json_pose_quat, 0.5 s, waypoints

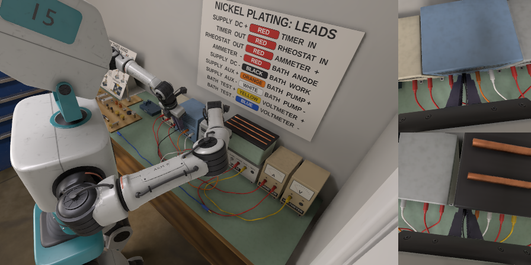R 588 -3 66, 23 7 -97, 30 -95 0, 11. L 513 229 65, 36 11 -93, 30 -95 0, 11. Base. Camera 98 -598 778, 42 66 -63, 87 -49 7
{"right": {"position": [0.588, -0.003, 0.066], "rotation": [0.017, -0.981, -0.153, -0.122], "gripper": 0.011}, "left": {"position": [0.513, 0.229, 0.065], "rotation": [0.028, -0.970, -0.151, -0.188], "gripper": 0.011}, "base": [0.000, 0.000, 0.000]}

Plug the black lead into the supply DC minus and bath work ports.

{"right": {"position": [0.587, -0.003, 0.066], "rotation": [0.017, -0.981, -0.153, -0.121], "gripper": 0.026}, "left": {"position": [0.513, 0.230, 0.066], "rotation": [0.027, -0.970, -0.151, -0.187], "gripper": 0.026}}
